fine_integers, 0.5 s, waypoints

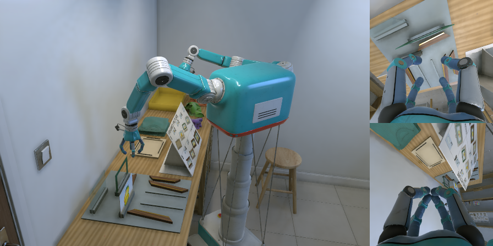R 492 144 396, -13 57 -81, -81 41 41, 7, tips 0 -12 122, 8 0 122, 0 8 122, -8 0 122. L 143 616 225, -1 1 -100, 95 -30 -1, 54, tips 0 34 123, 33 0 123, 0 -33 123, -33 0 123. Base. Camera -1107 1143 1079, 74 -49 -46, -54 -84 4
49191,14391,39565,-13662,24896,8783,727,0,-1243,12198,802,0,12192,0,823,12202,-805,0,12192,14259,61609,22526,-25285,-18468,-19,5365,0,3376,12274,3332,0,12274,0,-3328,12275,-3328,0,12275,0,0,0

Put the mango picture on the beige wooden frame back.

49192,14379,39545,-13650,24909,8777,0,0,-99,11699,-662,0,11287,0,-704,11284,660,0,11287,4571,68856,18170,-22342,-21986,47,835,0,1681,11824,1259,0,11730,0,-1255,11731,-1255,0,11731,-8,-1,2
